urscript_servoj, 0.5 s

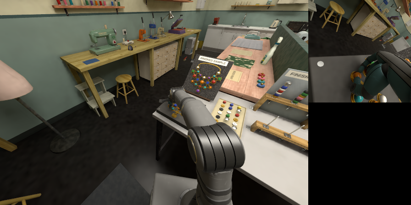R joints -49 16 -37 99 5 30 8, 553 137 35, 1 1 -100, 100 7 1, 6, tips 14 26 89, 16 50 90, 6 38 53. Torso joints 407. Base. Head 8 42. Camera 34 170 528, 73 10 -67, 14 -99 0
servoj([-0.8535, 0.2878, -0.6475, 1.7359, 0.0942, 0.5166, 0.1459])
rq_move(237)
set_thumb([0.014, 0.026, 0.089])
set_index([0.016, 0.050, 0.090])
set_middle([0.006, 0.038, 0.053])
set_torso([0.407])
set_base([0.000, 0.000, 0.0000])
set_head([0.1400, 0.7314])

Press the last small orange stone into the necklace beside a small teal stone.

servoj([-0.8551, 0.2857, -0.6490, 1.7271, 0.0846, 0.5376, 0.1518])
rq_move(232)
set_thumb([0.013, 0.024, 0.089])
set_index([0.016, 0.051, 0.090])
set_middle([0.006, 0.037, 0.054])
set_torso([0.406])
set_base([0.000, 0.000, 0.0002])
